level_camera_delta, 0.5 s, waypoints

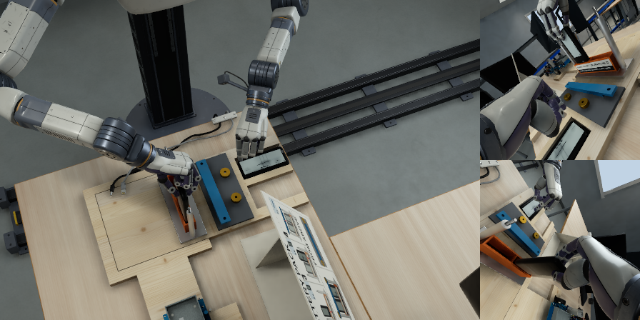R -109 1145 565, 18 90 -40, 93 -2 37, 11, tips 16 34 124, 24 59 125, 7 59 125, -10 43 55, -22 42 50. L 32 1255 719, -10 89 -44, 20 45 87, 0, tips 21 -45 81, 17 -48 125, 6 -43 75, -10 -40 66, -22 -39 60. Camera 1340, 2 87 49, 100 -2 0

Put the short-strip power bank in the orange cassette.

R500513501500500500489t501513496i499493497m499493497r500500500l500500500 L500500500t500500500i500499500m500500500r500500500l500500500
